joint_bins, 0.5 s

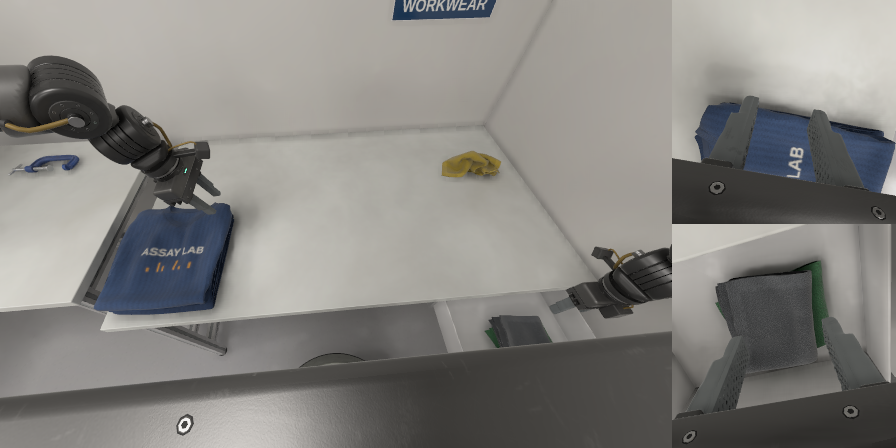R joints 65 96 -100 110 -56 -9 -78, 250 -602 833, 0 0 -100, -2 -100 0, 60. L joints 108 45 -115 109 -58 9 59, 528 257 1002, 11 -26 -96, -99 8 -14, 41. Torso joints 768. Base. Head -5 55. Camera 122 -6 1453, 57 -5 -82, -9 -100 0

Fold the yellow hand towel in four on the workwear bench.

136 122 144 134 103 130 143 139 128 128 128 128 128 128 128 95 128 128 128 128 128 128
